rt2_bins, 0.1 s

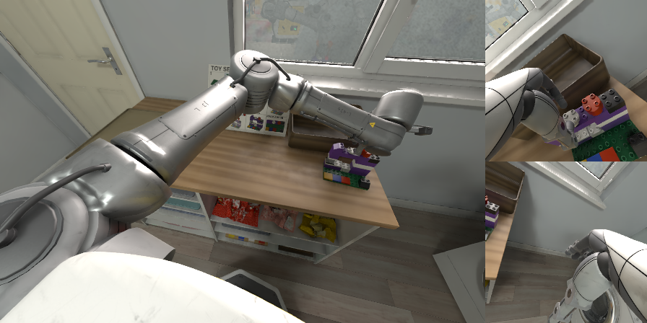R 463 -470 248, 0 0 -100, 97 -26 0, 104, tips 9 -10 133, 25 112 135, 7 113 135, -11 113 131. L 688 -167 126, 0 -3 -100, -99 -12 0, 14, tips 16 -30 122, 18 -72 124, 7 -47 80, -11 -44 71. Base. Head 24 48. Camera 126 29 533, 61 27 -74, 41 -91 0

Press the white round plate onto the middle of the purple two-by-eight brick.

0 128 128 128 128 128 128 0 128 128 128 128 128 128 128 128 128 128 128 128 129 128 128 130 129 128 238 128 127 128 128 128 128 128 128 128 128 128 128 128 128 128 128 128
